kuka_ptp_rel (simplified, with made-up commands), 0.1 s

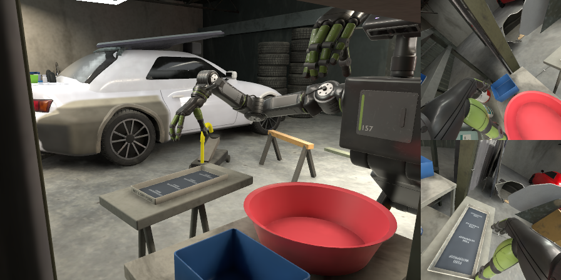R joints 38 72 -11 92 78 -80 14, 487 -465 159, 1 19 -98, 100 -6 0, 96, tips 15 -12 123, 21 106 124, 4 106 125, -13 107 122, -28 104 102. L joints 120 22 -78 76 81 -98 53, 536 82 387, 0 0 -100, -100 0 0, 96, tips 15 12 123, 21 -106 124, 4 -106 125, -13 -107 122, -28 -104 102. Torso joints 247. Camera 1071 428 398, -58 -78 -23, -80 60 0

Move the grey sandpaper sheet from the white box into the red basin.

R: PTP_REL {A1 3.30, A2 -3.44, A3 -3.07, A4 -1.08, A5 -3.30, A6 -0.71, A7 -0.86}
L: PTP_REL {A1 0.02, A2 0.02, A3 0.01, A4 0.05, A5 0.01, A6 -0.02, A7 0.03}
